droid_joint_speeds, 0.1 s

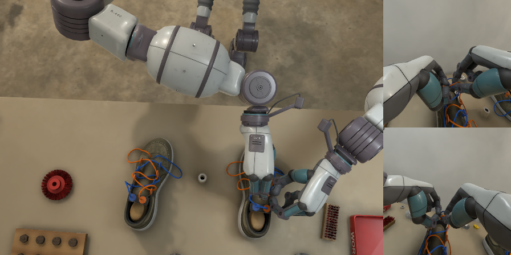R joints 145 19 -103 102 -148 71 -71, 877 153 171, 53 23 -82, 85 -10 52, 0, tips 20 49 153, 25 69 154, 9 55 79. L joints 124 59 -81 100 82 -30 55, 890 182 145, 19 -68 -70, -97 -1 -26, 0, tips 24 -45 133, 28 -69 136, 9 -55 81. Torso joints 240. Base. Camera 980 5 1023, -27 -6 -96, -16 99 -1

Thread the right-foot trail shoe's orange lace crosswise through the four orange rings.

[0.00, 0.00, 0.00, 0.00, 0.00, 0.00, 0.00, 1.00, 0.000, 0.000, 0.000, 0.000, 0.000, 0.000, 0.000, 0.000, 0.000, 0.00, 0.00, 0.00, 0.00, 0.00, 0.00, 0.00, 0.96, 0.000, 0.000, 0.000, 0.000, 0.000, 0.000, 0.000, 0.004, 0.023, 0.000, 0.000, 0.000, 0.00]
